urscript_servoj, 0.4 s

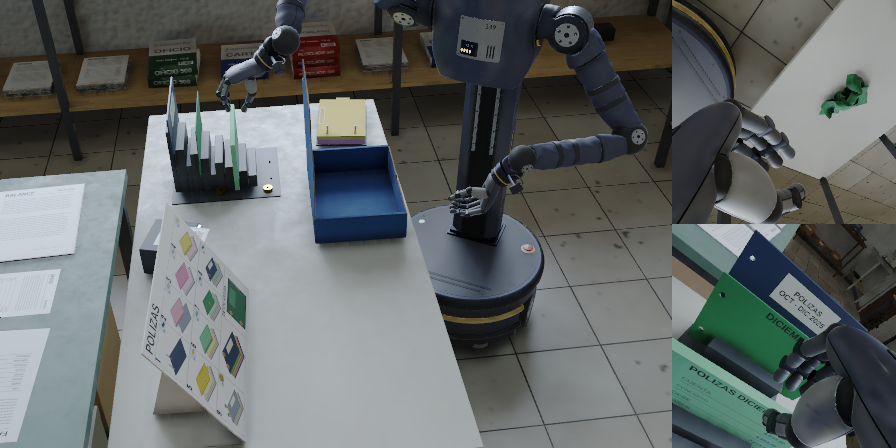R joints -33 133 10 99 70 -60 105, 562 -516 1005, 9 -17 -98, 51 -84 19, 26, tips 15 27 125, 21 67 125, 4 67 125, -12 68 121, -28 70 109. L joints 8 42 -47 118 48 -52 157, 389 42 737, 33 -92 -21, 7 -20 98, 24, tips 15 -28 124, 21 -66 125, 4 -66 125, -12 -67 122, -28 -69 109. Torso joints 643. Base. Camera 2092 494 2046, -71 -34 -62, -42 91 -2
servoj([-0.5767, 2.3269, 0.1826, 1.7263, 1.2134, -1.0446, 1.8257]) # right
rq_move(187) # right
set_thumb([0.015, 0.027, 0.125]) # right
set_index([0.021, 0.067, 0.125]) # right
set_middle([0.004, 0.067, 0.125]) # right
set_ring([-0.012, 0.068, 0.121]) # right
set_little([-0.028, 0.070, 0.109]) # right
servoj([0.1434, 0.7309, -0.8130, 2.0659, 0.8458, -0.9118, 2.7435]) # left
rq_move(192) # left
set_thumb([0.015, -0.028, 0.124]) # left
set_index([0.021, -0.066, 0.125]) # left
set_middle([0.004, -0.066, 0.125]) # left
set_ring([-0.012, -0.067, 0.122]) # left
set_little([-0.028, -0.069, 0.109]) # left
set_torso([0.643])
set_base([0.000, 0.000, 0.0000])

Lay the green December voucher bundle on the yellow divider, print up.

servoj([-0.6493, 2.3047, 0.2144, 1.7037, 1.1377, -1.0354, 1.8719]) # right
set_thumb([0.015, 0.026, 0.125]) # right
set_index([0.021, 0.067, 0.126]) # right
set_middle([0.004, 0.068, 0.125]) # right
servoj([0.1431, 0.7322, -0.8129, 2.0640, 0.8496, -0.9086, 2.7397]) # left
rq_move(191) # left
set_thumb([0.015, -0.027, 0.124]) # left
set_base([0.000, 0.000, 0.0003])
